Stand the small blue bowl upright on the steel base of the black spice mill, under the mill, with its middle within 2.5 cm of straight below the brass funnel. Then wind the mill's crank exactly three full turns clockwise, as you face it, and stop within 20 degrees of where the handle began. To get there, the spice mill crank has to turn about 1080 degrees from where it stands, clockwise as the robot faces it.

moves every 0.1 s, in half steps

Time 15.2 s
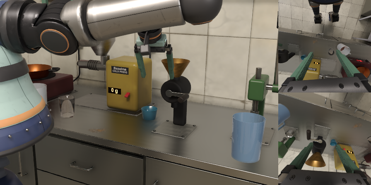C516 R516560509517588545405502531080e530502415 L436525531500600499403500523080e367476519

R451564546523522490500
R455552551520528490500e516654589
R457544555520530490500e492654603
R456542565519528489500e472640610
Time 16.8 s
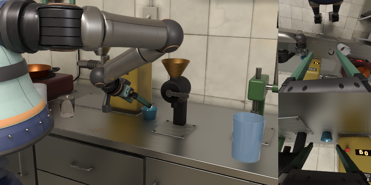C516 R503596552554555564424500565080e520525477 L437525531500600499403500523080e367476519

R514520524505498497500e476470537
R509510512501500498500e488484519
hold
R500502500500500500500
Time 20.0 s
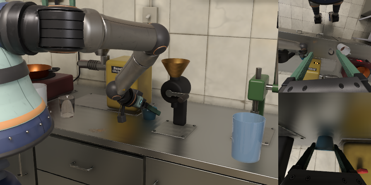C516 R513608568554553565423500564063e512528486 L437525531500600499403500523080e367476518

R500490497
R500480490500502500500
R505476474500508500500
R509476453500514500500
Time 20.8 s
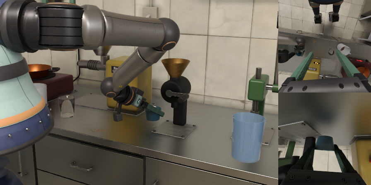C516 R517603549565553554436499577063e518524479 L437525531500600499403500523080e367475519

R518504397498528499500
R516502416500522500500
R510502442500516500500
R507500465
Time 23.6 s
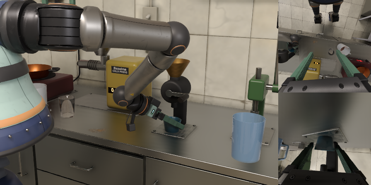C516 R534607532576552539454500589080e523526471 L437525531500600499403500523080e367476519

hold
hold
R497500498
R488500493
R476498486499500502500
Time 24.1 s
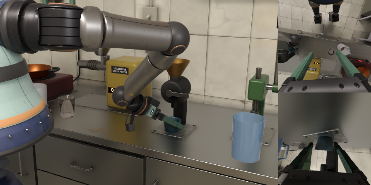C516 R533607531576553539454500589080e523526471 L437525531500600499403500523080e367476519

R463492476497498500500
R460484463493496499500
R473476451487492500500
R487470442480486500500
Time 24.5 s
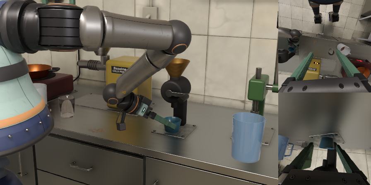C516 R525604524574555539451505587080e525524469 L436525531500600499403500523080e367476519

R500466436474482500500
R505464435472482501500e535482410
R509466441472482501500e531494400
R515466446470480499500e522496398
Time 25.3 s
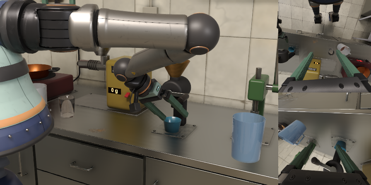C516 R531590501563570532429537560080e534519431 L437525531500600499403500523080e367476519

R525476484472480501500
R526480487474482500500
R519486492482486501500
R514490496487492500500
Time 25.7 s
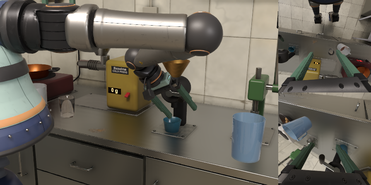C516 R536586499559576526422545543080e533518423 L437525531500600499403500523080e367476519

hold
R502500501498498499500
hold
hold
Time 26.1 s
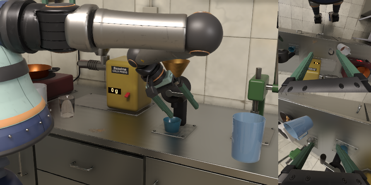C516 R536585499559577526422547541080e533518422 L437525531500600499403500523080e367476519

R505500507500500500490
R512500517500502500465
R518498532
R522498540500500500467
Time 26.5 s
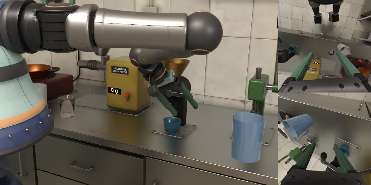C516 R538585501559577525422547541064e533518426 L437525531500600499403500523080e367476519

R518500535
R513500523
R507500511
hold
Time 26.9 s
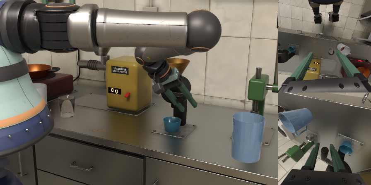C516 R542585508559577525422547541035e534517430 L437525531500600499403500523080e367476519

hold
R500500500500500500465
hold
hold
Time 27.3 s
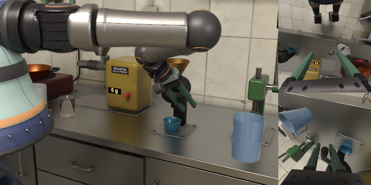C516 R542585508559577525422547541025e534517430 L437525531500600499403500523080e367476519

hold
hold
hold
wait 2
R500512500
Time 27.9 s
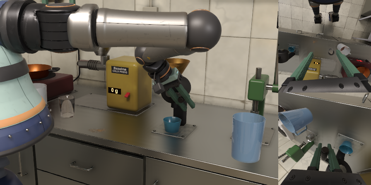C516 R542585508559577525422547541019e534517430 L437525531500600499403500523080e367476519

R497526500
R491554505
R480572510
R458570521e498510577
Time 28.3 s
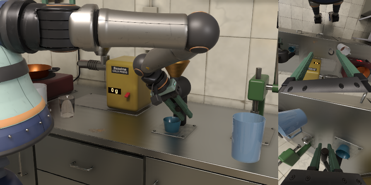C516 R539595509559577526422547541019e534518434 L437525531500600499403500523080e367476519

R442556528498500499500e493508589
R426530539
R418502542
R419476541
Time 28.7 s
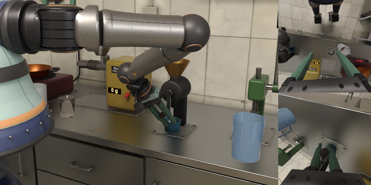C516 R526601516559577526421546541019e532520451 L437525531500600499403500523080e367476519

R426454539
R437434534
R451418527
R471408518
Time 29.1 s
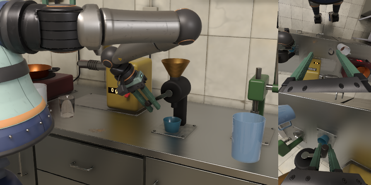C516 R514589522558577525421546541019e529518461 L437525531500600499403500523080e367476519

R492406507
R515408494
R536414483
R559434470
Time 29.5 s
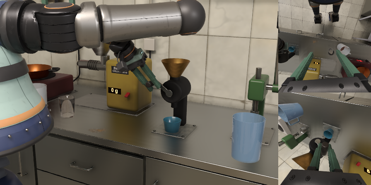C516 R516571521557578526421545541019e530512456 L436525531500600499403501523080e367476519

R575458463
R583488456
R586514456
R582540458
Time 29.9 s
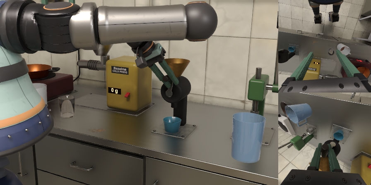C516 R529568514558577527421545541019e534513439 L436525531500600499403501523080e367476519

R573558463
R556576471
R540588478
R519598489
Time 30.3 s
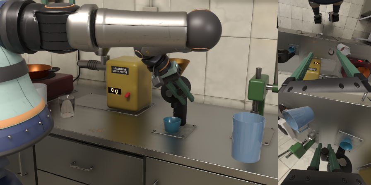C516 R541580508559576527422546541019e534517429 L436525530500600499403500523080e367476519

R497598500e505504542
R472586513
R453572524
R433550536
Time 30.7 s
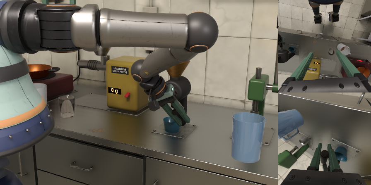C516 R537600510559577526421546541019e534519438 L437525531500600499403500523080e367476519

R421526542
R416496546
R418472542
R429450538
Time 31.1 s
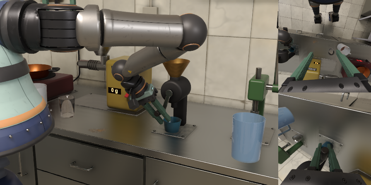C516 R522599518559577525421546541019e531520455 L437525531500600499403500523080e367476519

R438432533
R455418525
R472408516
R496406505
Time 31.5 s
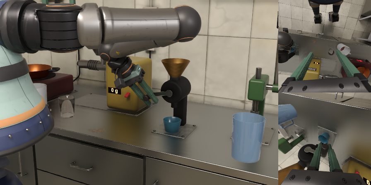C516 R513583523558577525421546541019e529516462 L436525531500600499403500523080e367476519

R518408494e509464469
R540420481e515470448
R559434470
R577464461
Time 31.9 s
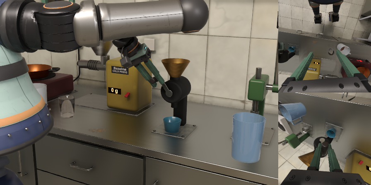C516 R519568519558577527421545541019e531510452 L436525531500600499403501523080e367475519

R587492454
R590522454
R582544458
R568564465
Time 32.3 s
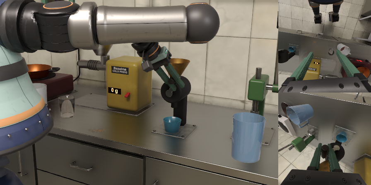C516 R535571511559576527421546541019e534514434 L436525531500600499403501523080e367475519

R555578472
R536592480
R516596492
R493598502
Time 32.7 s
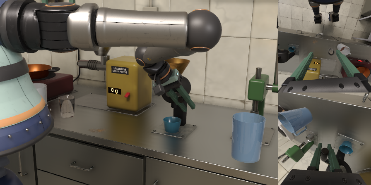C516 R542588508559576527422546541019e534517429 L437525530500600499403500523080e367476519

R473586515
R452570526e497508587
R434552535e492508598
R424522542e486508596
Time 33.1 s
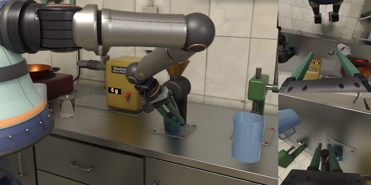C516 R532601512559577526421546541019e533519444 L437525531500600499403500523080e367476519

R420498544e481502592
R421470542e479498578
R429450538e480488564
R442432531
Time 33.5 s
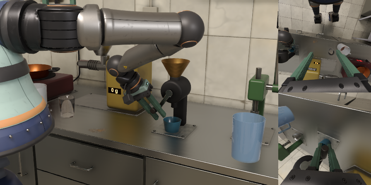C516 R518595520558577525421546541019e530519458 L437525531500600499403500523080e367476519

R457420525
R477410513
R498406503
R523410490
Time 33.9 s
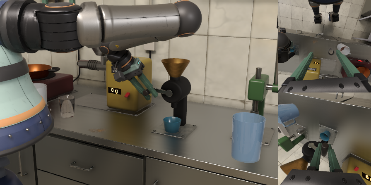C516 R513581523558578525421546541019e529513461 L436525531500600499403500523080e367476519

R543418481
R566444468
R581466459
R586498456
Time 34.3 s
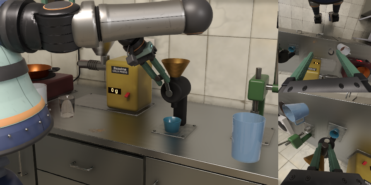C516 R524567517558577527421545541019e533510447 L436525531500600499403501523080e367476519

R585522457
R577546461
R570566463
R554582471
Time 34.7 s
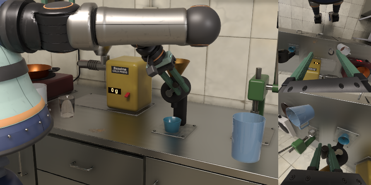C516 R537573510559576527421546541019e534515431 L436525530500600499403501523080e367476519

R536586480
R517572491
R505548497
R501530498
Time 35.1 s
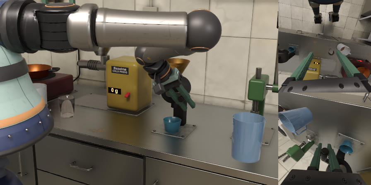C516 R542585508559576527422547541019e534517429 L436525531500600499403500523080e367476519

hold
hold
hold
hold
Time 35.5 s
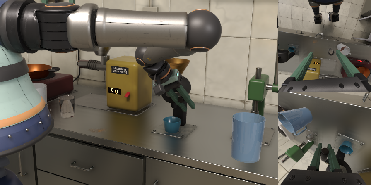C516 R542586508559576527422546541019e534517429 L436525531500600499403500523080e367476519

hold
R500506500497502500520
R500502497497502500525
R496496492
R489492481498500499529
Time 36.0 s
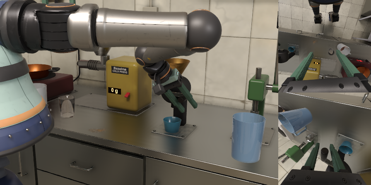C516 R541585507559577526422547541040e534517429 L437525531500600499403500523080e367476519

R478488467
R466484453500500500526
R460482448
R463482450500500500513
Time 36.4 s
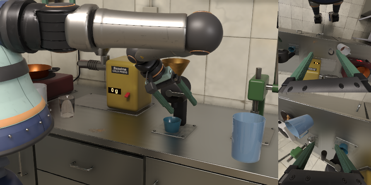C516 R535582498559576526422547541075e533518422 L437525531500600499403500523080e367476519

R473488463
R485494478
R493498489
hold
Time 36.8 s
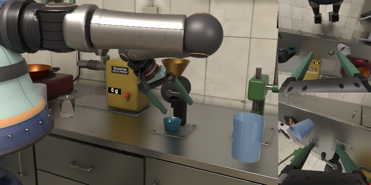C516 R531580493559576526422547541080e532518417 L437525531500600499403500523080e367476519

R500500500
hold
hold
hold
